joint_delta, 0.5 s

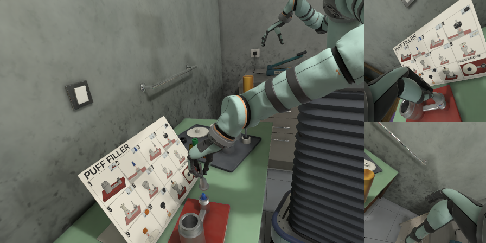R joints 41 63 -20 143 102 -129 112, 377 -222 398, 0 0 -100, 100 0 0, 81, tips 13 -10 103, 18 89 104, 3 90 105. L joints -42 69 11 100 47 -36 76, 242 618 150, 10 -10 -99, -69 -73 0, 0, tips 13 -33 105, 18 -42 105, 3 -44 106. Torso joints 317. Base. Camera -59 957 489, 66 -65 -38, -73 -67 -13

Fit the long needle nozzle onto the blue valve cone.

Rt500500500 L506496494483498508493500t500495498i500503499m500503498 B500500500
